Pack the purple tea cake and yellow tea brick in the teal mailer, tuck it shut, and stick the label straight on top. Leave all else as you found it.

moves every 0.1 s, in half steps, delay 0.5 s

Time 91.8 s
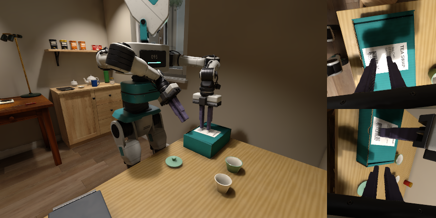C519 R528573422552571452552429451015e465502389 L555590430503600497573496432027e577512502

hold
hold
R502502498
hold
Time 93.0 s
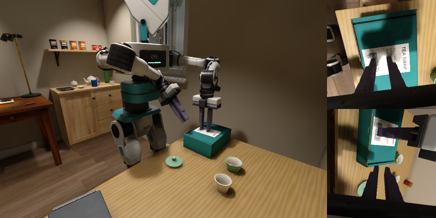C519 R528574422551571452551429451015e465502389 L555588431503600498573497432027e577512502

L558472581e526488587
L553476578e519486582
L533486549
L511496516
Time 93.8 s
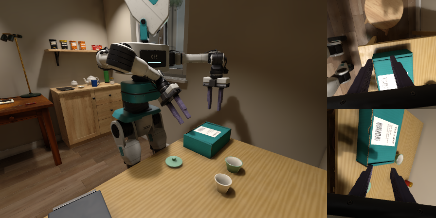C519 R528574422552571452552429452045e465502389 L574570458503600497573496432045e589502533

R500500502 L500500500
hold
hold
hold
hold
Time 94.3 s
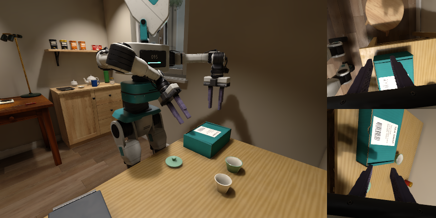C519 R528574422552571452551429452045e465502389 L574570458503600498573496432045e589502532

hold
hold
hold
hold
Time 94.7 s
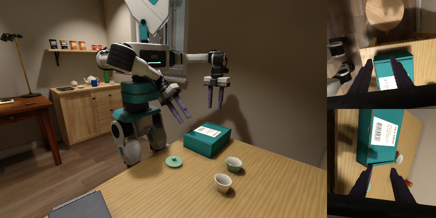C519 R528573422552571452551429452045e465502389 L574570458503600498573496432045e589502532

hold
hold
hold
hold
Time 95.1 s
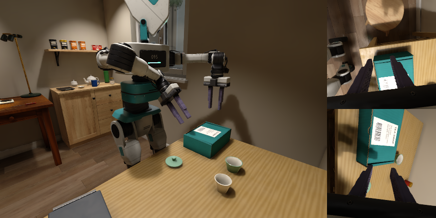C519 R528573422552571452551429452045e465502389 L574570458503600498573496432045e589502532

hold
hold
hold
hold
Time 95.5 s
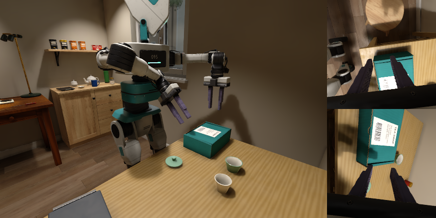C519 R528573422552571452551429452045e465502389 L574570458503600498573496432045e589502532

done
